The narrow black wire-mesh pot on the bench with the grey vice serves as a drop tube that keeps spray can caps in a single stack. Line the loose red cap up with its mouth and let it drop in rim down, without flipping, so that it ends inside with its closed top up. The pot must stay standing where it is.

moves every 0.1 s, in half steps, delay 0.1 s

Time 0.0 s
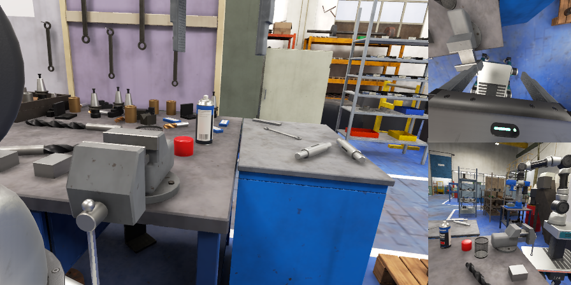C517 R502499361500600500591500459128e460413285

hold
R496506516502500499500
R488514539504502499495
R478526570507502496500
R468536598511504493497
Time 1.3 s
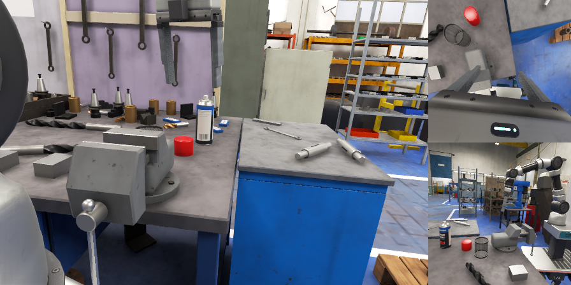C517 R488517409510598516588499453110e466420315

R466554625517504493500
R468556625515504494497
R469558622514504492500
R469560622514504492497
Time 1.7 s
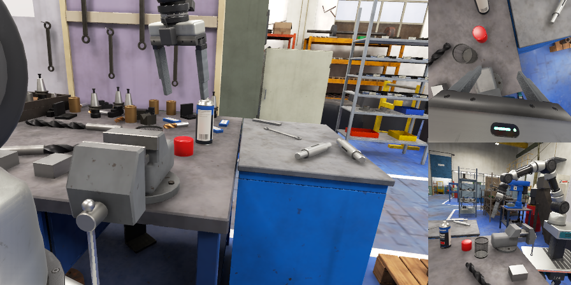C517 R482527430515596523587499450104e464429331

R469562622516504491500
R473566621516504491497
R476570618516506491500
R479574615516506491497
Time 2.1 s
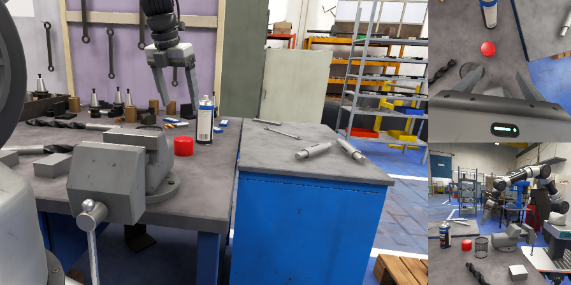C517 R478537448519594530586499448098e461438343

R485574604514504492500
R491572588513502494500
R499564566511502495500
R504554546509502495500
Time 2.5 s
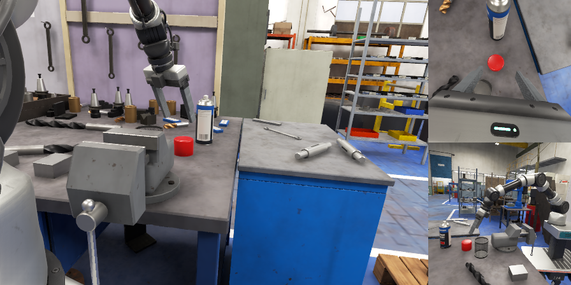C517 R475551467524590536584500446095e456457358

R504538530507502496500
R504524515
hold
hold
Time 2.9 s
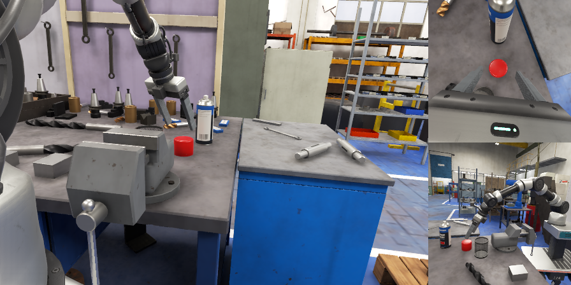C517 R476556471526588539584500445095e455462361

hold
R502504501
R504518507
R506536515
R508556523
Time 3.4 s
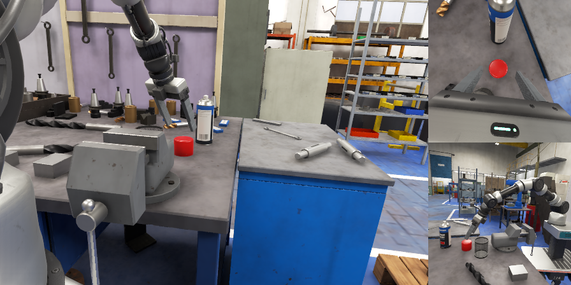C517 R476557471526588539584500445095e455463361

R511568526
R511564526
R510554520
R508536514
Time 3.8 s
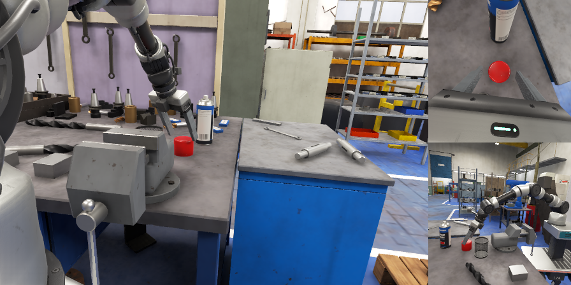C517 R478567475526589539584500445095e456473365

R504522507
R504510505
hold
hold
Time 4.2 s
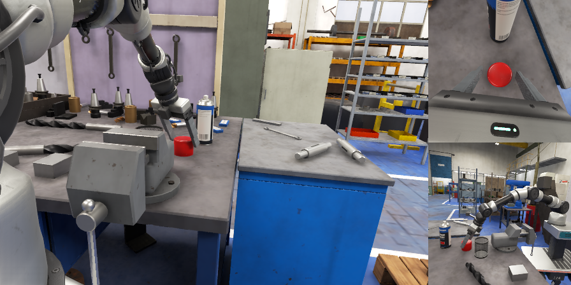C517 R479572477526588539584500445095e457478367

R500500500500500500468
hold
hold
hold
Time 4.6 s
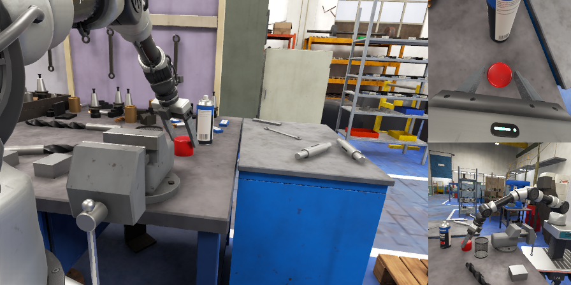C517 R479572477526588539584500445074e457478367

hold
R500500500500500500495
hold
hold
R498482501
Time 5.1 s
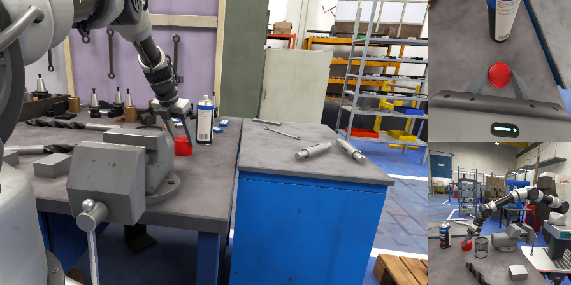C517 R479572477526588539584500445064e457478367

R498460499
R495428495
R492408492
R482390486
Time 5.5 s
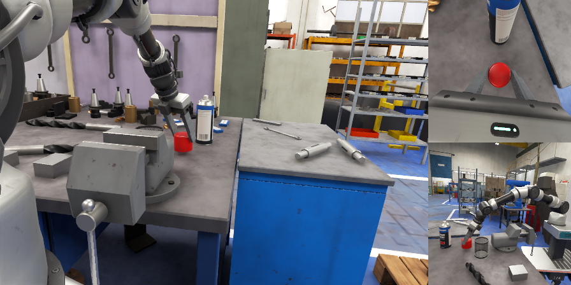C517 R478565477526588539584500445064e457472365

R474384480
R461388469500500500500
R450396460
R433416446
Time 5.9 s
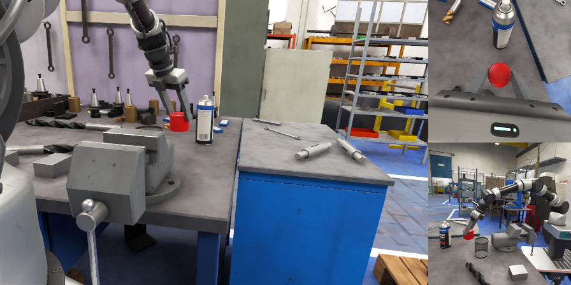C517 R474547474526588539584500445064e455462361

R423438438
R423472436
R430498442
R446518454
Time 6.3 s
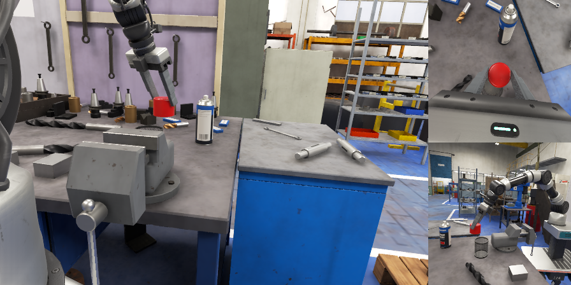C517 R461536463526588540584500445064e446446350

R459524470
R476520482
R487514491
hold
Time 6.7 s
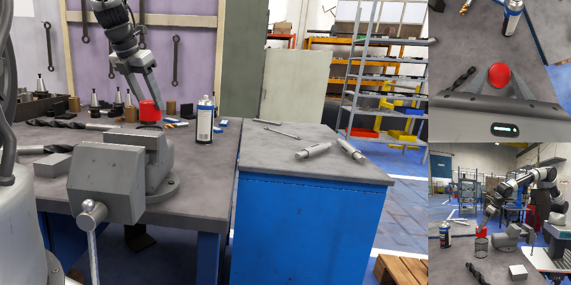C517 R454539458526588539584500445064e443445348

hold
hold
hold
R499508498
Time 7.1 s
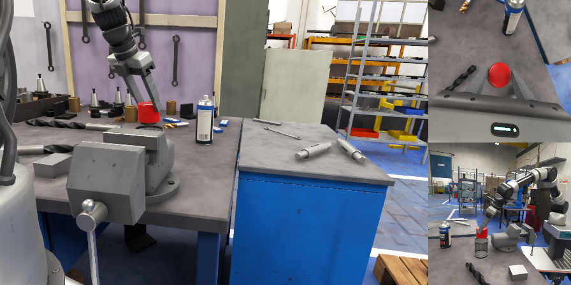C517 R453540457526588539584500445064e443445348

R499518498
R499528498
R500534500
R500538500
